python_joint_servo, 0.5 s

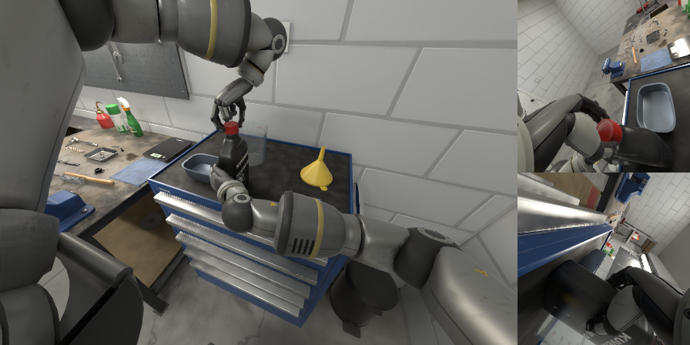R joints 74 -1 -91 101 -9 -59 -3, 521 259 1046, 97 10 -24, -11 99 0, 51, tips 13 9 105, 17 73 107, 3 72 106, -10 72 102, -23 73 92. L joints 137 30 -130 81 117 -115 167, 552 264 1185, 0 0 -100, 67 -74 0, 33, tips 14 -16 104, 20 -61 105, 5 -61 105, -8 -36 47, -18 -35 43. Torso joints 257. Camera 180 32 1370, 73 30 -62, 38 -93 0
right.servo_j([1.296, -0.012, -1.594, 1.770, -0.163, -1.037, -0.055])
right.gripper.move(0.051)
right.move_thumb(0.013, 0.009, 0.105)
right.move_index(0.017, 0.073, 0.107)
right.move_middle(0.003, 0.072, 0.106)
right.move_ring(-0.010, 0.072, 0.102)
right.move_little(-0.023, 0.073, 0.092)
left.servo_j([2.394, 0.529, -2.269, 1.420, 2.042, -2.013, 2.919])
left.gripper.move(0.033)
left.move_thumb(0.014, -0.016, 0.104)
left.move_index(0.020, -0.061, 0.105)
left.move_middle(0.005, -0.061, 0.105)
left.move_ring(-0.008, -0.036, 0.047)
left.move_little(-0.018, -0.035, 0.043)
torso.move(0.257)

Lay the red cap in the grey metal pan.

right.servo_j([1.290, -0.011, -1.594, 1.770, -0.170, -1.034, -0.049])
right.gripper.move(0.035)
right.move_thumb(0.015, 0.039, 0.098)
right.move_index(0.017, 0.067, 0.107)
right.move_middle(0.004, 0.054, 0.102)
right.move_ring(-0.010, 0.066, 0.102)
right.move_little(-0.023, 0.071, 0.092)
left.servo_j([2.460, 0.484, -2.358, 1.394, 2.109, -1.992, 2.877])
left.gripper.move(0.018)
left.move_thumb(0.014, -0.033, 0.101)
left.move_index(0.019, -0.052, 0.104)
left.move_middle(0.005, -0.052, 0.103)
left.move_ring(-0.008, -0.036, 0.046)
left.move_little(-0.018, -0.034, 0.044)
torso.move(0.258)
